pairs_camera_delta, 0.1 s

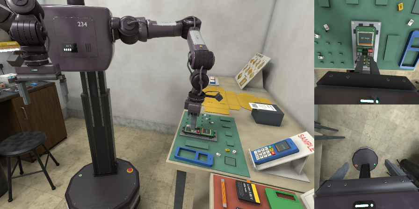R -374 -16 565, -2 92 40, -99 4 -15, 110. L 161 92 744, -2 92 40, -33 37 -87, 17. Base. Camera 1276, 2 -92 -40

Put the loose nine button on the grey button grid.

R: position x=+0 y=+0 z=+0 rotation rx=-0.1 ry=+0.0 rz=-0.1 | L: position x=+24 y=-15 z=+30 rotation rx=-0.1 ry=+4.6 rz=+1.8 grip=+3
